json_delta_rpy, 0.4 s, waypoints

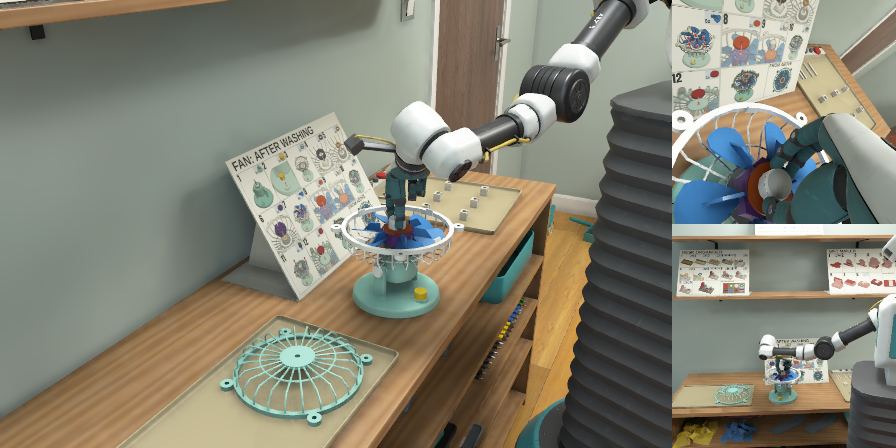R 541 -300 168, 1 -1 -100, -60 -80 0, 24, tips 15 25 125, 24 64 125, 6 64 125, -10 43 56, -22 42 51. Base. Camera 1281 449 627, -57 -71 -41, -78 63 -2

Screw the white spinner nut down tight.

{"arm": {"position": {"x": 0.4, "y": 0.2, "z": 0.1}, "rotation": {"roll": 0.2, "pitch": 0.3, "yaw": 0.1}, "grip": 0.31, "thumb": {"thumb_x": 0.3, "thumb_y": -3.5, "thumb_z": 0.2}, "index": {"index_x": 0.0, "index_y": 3.5, "index_z": 0.2}, "middle": {"middle_x": 0.0, "middle_y": 3.3, "middle_z": 0.3}, "ring": {"ring_x": -0.3, "ring_y": -0.5, "ring_z": 0.5}, "little": {"little_x": 0.4, "little_y": 0.0, "little_z": 0.0}}, "base": {"forward": 0.1, "left": 0.0, "turn_left": 0.0}}
